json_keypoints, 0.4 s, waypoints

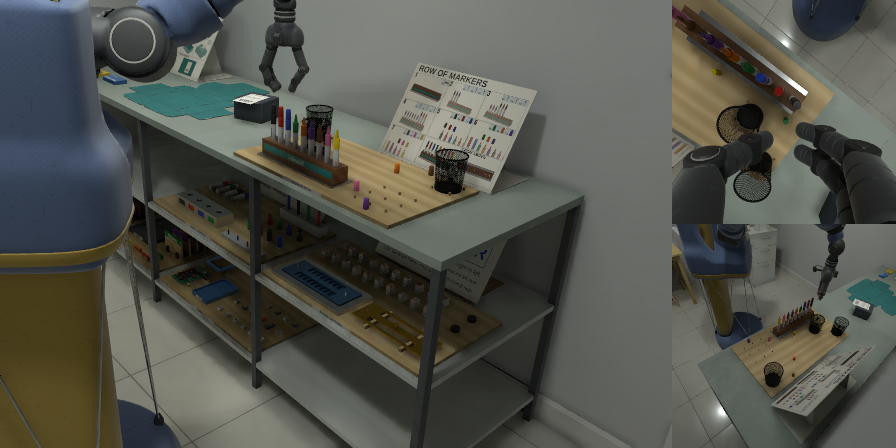R 600 -545 1016, -1 0 -100, 36 93 0, 26, tips 0 -25 177, 15 23 178, -15 24 178. Base. Camera -1261 -479 1462, 90 -11 -43, -11 -99 4
{"arm": {"points": [600.7, -545.1, 1136.0, 591.6, -566.4, 1016.0, 608.0, -523.6, 1015.9], "thumb": [0.0, -24.7, 177.0], "index": [15.2, 23.5, 178.3], "middle": [-15.2, 23.7, 178.2]}, "base": [0.0, 0.0, 0.000]}

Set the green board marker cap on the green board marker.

{"arm": {"points": [619.0, -542.2, 1061.2, 601.5, -558.6, 941.4, 635.0, -526.7, 941.0], "thumb": [0.0, -25.3, 177.2], "index": [15.2, 23.8, 178.4], "middle": [-15.2, 23.8, 178.5]}}
